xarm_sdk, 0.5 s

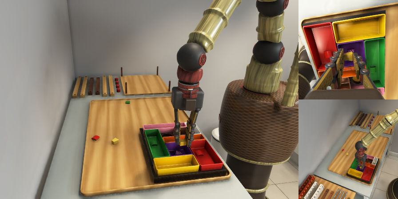R 401 486 954, 0 -1 -100, 97 23 0, 23. Base. Camera 422 1164 1379, 13 -91 -39, -99 -15 3
arm.set_servo_cartesian([401.3, 485.9, 954.3, -179.9, 0.8, 103.5])
arm.set_gripper_position(145)
base.move(0.0, 0.0, 0.0)

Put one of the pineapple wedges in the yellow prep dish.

arm.set_servo_cartesian([392.5, 547.8, 940.2, -180.0, 0.6, 109.6])
arm.set_gripper_position(133)
base.move(-0.1, 0.0, 0.0)
